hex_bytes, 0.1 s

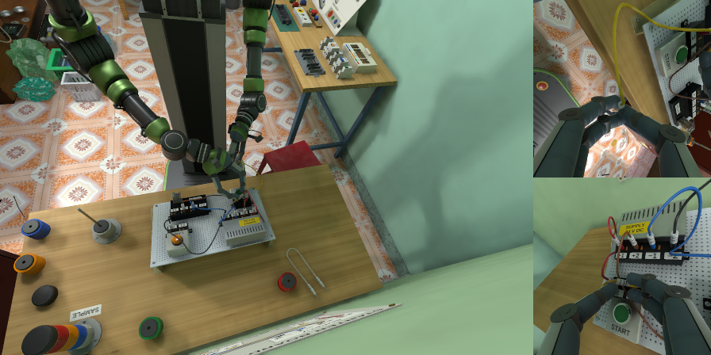R 5 703 356, 63 49 -60, -76 25 -60, 11, tips 0 -14 145, 12 14 147, -12 14 147. L -22 766 504, -16 75 -64, -35 -65 -68, 0, tips 0 4 143, 12 -11 147, -12 -2 143. Base. Camera 801, 12 86 51, 99 -13 0

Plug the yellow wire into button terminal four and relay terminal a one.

8077FF7FD800800800FFF8007EA805800811801800812803800800800800800800FF2800800800800800800800800800800800800
